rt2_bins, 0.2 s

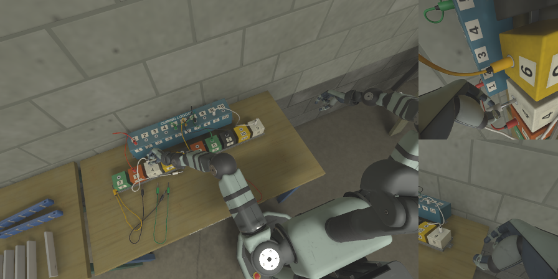R 505 -306 1074, 7 57 -82, 99 -14 -1, 15, tips 13 20 104, 12 59 106, 6 36 62, -8 34 55. L 627 510 920, 3 84 -54, -100 -1 -6, 2, tips 12 -29 104, 13 -49 105, 6 -38 53, -8 -36 47. Base. Camera 116 325 1915, 45 -12 -89, -37 -93 -6

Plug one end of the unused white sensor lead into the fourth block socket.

0 128 128 128 128 128 128 207 128 128 128 128 128 128 128 128 128 128 128 128 128 129 131 128 128 128 254 128 128 128 128 128 128 128 128 128 128 128 128 128 128 128
